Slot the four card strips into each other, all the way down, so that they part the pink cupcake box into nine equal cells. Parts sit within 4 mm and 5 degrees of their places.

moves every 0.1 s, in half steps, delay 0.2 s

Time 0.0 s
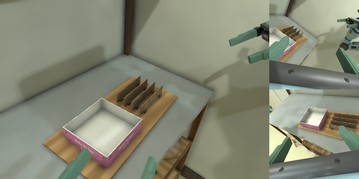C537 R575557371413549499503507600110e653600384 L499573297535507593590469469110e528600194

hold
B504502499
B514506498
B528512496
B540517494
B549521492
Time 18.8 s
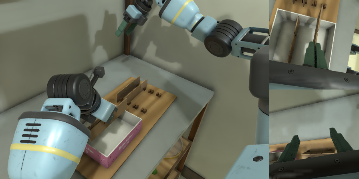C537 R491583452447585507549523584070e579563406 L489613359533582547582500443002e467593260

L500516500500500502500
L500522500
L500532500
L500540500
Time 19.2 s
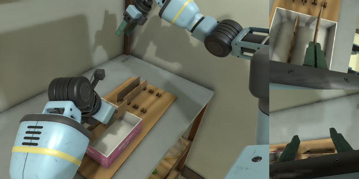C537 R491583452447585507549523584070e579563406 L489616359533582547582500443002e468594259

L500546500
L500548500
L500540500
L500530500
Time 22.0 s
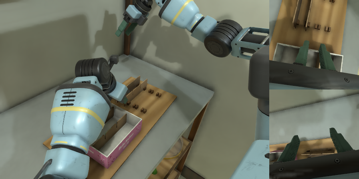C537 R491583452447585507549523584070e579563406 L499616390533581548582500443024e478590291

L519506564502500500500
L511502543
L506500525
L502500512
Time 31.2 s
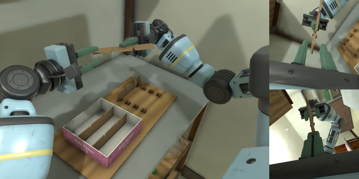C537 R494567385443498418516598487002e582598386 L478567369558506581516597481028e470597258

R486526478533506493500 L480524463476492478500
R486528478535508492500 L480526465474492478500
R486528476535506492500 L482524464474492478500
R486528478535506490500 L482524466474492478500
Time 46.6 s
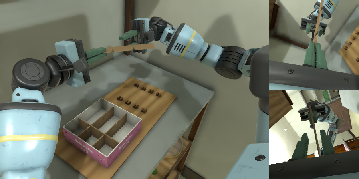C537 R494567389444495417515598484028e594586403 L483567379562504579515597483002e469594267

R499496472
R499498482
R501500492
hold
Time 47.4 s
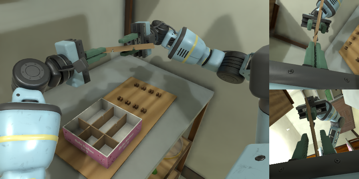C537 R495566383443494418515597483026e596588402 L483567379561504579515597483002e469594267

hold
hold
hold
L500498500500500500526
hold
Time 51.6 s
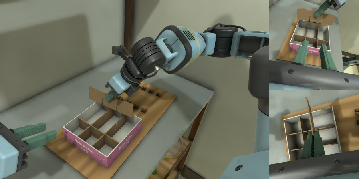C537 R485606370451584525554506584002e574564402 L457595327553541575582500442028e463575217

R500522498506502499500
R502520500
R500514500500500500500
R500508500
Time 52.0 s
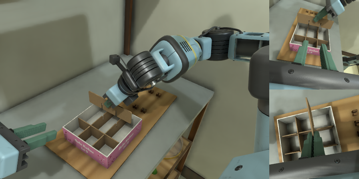C537 R485611370453582531556500583002e572566400 L457595327553541575582500442028e463575217

hold
hold
R500502500
R500504500
R500510500
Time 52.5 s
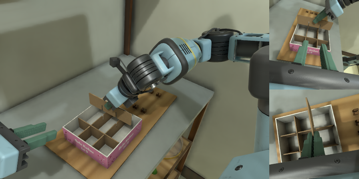C537 R485612370453582531556500583002e572567399 L457595327553541575582500442028e463575217

R500516502
R500524502502500502500
R500528500
R500532498
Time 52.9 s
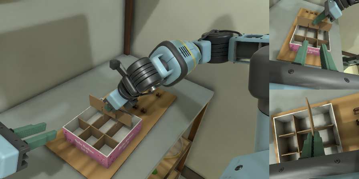C537 R485616370452582532556500583002e573568399 L457595327553541575582500442028e463575217

R500532500
R500534500
R500532500
R500528500
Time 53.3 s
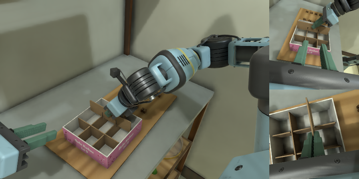C537 R485623370452582532556500583002e573572398 L457595327553541575582500442028e463575217

R502526500
R502524498
R500522500
R498516500
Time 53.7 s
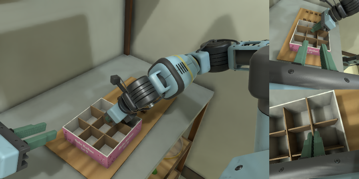C537 R485629370452582532556500583002e574575397 L457595327553541575582500442028e463575217

R500510500
hold
hold
hold
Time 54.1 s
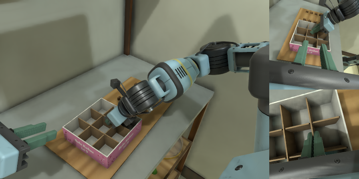C537 R484631370452581532556500583002e574576396 L457595327553541575582500442028e463575217

hold
R500502500498500498522
hold
hold
hold
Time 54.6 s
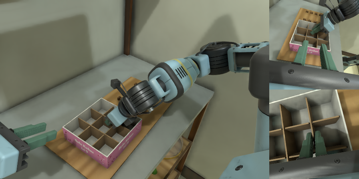C537 R485631370452582532556500583021e574576396 L457595327553541575582500442028e463575217

R500494500
R500484500e497484505
R500468500
R500450500
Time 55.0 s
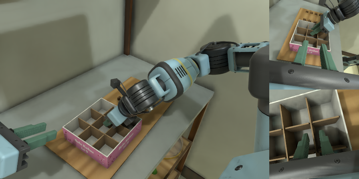C537 R485630370452582532555500583024e574575397 L457595327553541575582500442028e463575217

R506436497502500502500
R513426492505500505500
R524424484506500509540
R535424476508500513540
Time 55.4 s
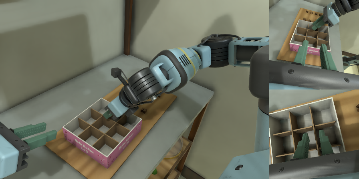C537 R486616369451580533555500583024e574569399 L457595327553541575582500442028e463575217

R538430474510500513536
R535442478508502511500e502476510
R526458484506502509500
R516474489505500505500
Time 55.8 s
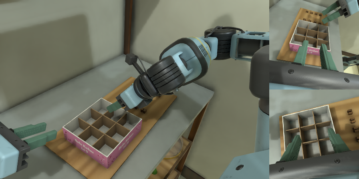C537 R494601364443573538556500583069e575564402 L457595327553541575582500442028e463575217

R507488495503500504500
R502496498
hold
hold
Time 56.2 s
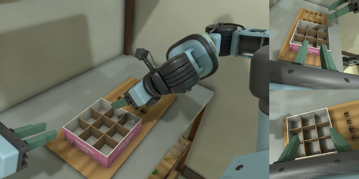C537 R496598362441570539556500583069e575563403 L457595327553541575582500442028e463575217

hold
hold
hold
hold
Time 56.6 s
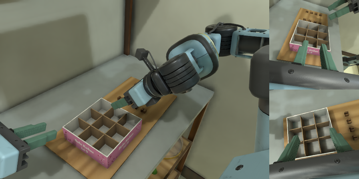C537 R496598362441571539556500583069e575563403 L457595327553541575582500442028e463575217

hold
hold
hold
hold
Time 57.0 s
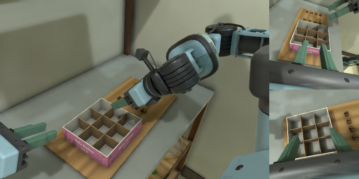C537 R496598362441571539556500583069e575563403 L457595327553541575582500442028e463575217

done
